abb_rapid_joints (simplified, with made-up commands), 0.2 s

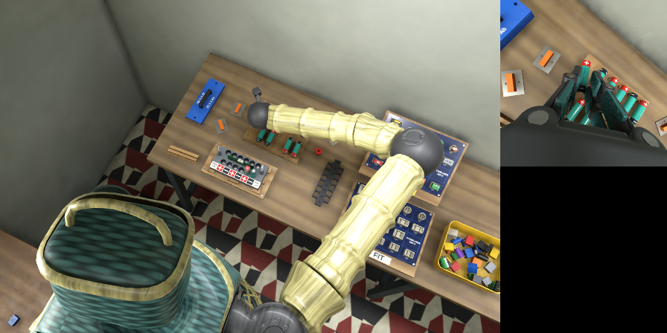R joints 92 24 57 105 47 53 88, 760 26 882, 49 13 -86, 27 -96 1, 17. Torso joints 785. Base. Camera 64 -168 2269, 33 11 -94, 34 -94 1
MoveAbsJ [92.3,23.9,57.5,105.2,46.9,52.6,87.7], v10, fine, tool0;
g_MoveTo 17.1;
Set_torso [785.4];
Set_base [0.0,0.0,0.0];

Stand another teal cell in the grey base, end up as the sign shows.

MoveAbsJ [95.7,24.3,56.2,105.3,58.2,48.1,74.1], v80, fine, tool0;
g_MoveTo 0.2;
Set_torso [782.9];
